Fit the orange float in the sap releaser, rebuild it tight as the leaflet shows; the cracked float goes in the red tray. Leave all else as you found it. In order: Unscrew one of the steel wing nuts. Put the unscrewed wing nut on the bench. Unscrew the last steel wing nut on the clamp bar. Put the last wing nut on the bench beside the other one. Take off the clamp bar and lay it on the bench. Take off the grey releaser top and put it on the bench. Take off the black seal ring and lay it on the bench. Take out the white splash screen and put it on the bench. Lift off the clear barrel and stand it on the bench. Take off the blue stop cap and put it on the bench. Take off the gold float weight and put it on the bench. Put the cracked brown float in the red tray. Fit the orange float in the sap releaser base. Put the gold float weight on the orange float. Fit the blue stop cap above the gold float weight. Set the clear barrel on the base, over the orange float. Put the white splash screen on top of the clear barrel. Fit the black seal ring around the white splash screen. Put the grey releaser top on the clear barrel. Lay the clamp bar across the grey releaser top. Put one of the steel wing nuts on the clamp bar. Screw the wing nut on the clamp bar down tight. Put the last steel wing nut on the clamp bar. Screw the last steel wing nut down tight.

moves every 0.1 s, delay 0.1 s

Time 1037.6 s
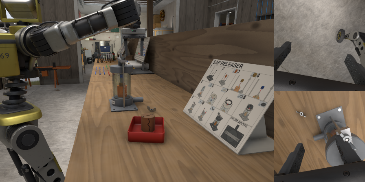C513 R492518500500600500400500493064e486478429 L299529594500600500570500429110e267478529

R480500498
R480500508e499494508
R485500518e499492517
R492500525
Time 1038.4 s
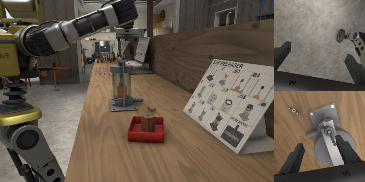C513 R486519510500600500400500492064e485476439 L298529594500600500570500429110e267478529

R519501490
R515501481
R506500476
R498500475
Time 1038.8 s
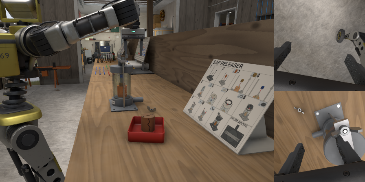C513 R493519505500600500400500493064e486478433 L299529594500600500570500429110e267478529

R489500480
R482500488
R480500500
R480500509e499494509
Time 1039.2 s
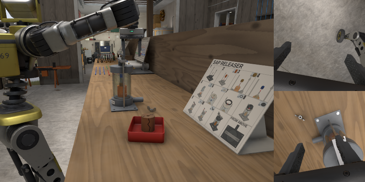C513 R488519498501600500400501493063e486478428 L299529594500600500570500429110e267478529

R485500518e499492517
R493500524
R501500524
R507500518
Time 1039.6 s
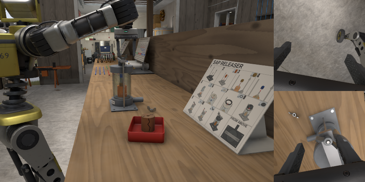C513 R483519506500600499400500492064e485476436 L299529594500600500570500429110e267478529

R509500511
R510500506
R510500504
R509500503
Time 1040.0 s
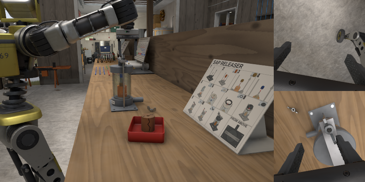C513 R485519510499600499400499492066e485476439 L298529593500600500570500429110e267478529

R508500503501501499500
R508500502
R508500502
hold
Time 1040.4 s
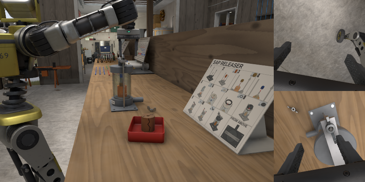C513 R485519510498600499400498491067e485476439 L298529594500600500570500429110e267478529

R507500501
R500499496
R492498489
R491491488
R496483493500499499500
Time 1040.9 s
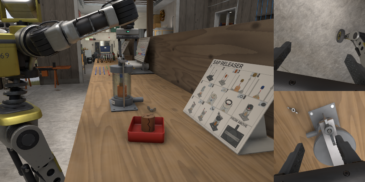C513 R483518507499600500400499492064e485475436 L299529594500600500570500429110e267478529

R509480495500496500500
R522481492500491500470
R532486487500487500500
R538492484500484500500
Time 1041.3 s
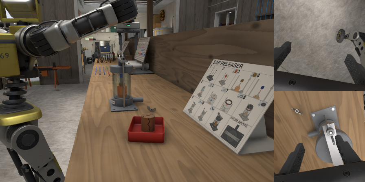C513 R489510504500600500402500483036e485474434 L299529594500600500570500429110e267478529

R535507485500482500500e502506491
R529523488500482500500
R524536490500482500500
R521545492500482499500
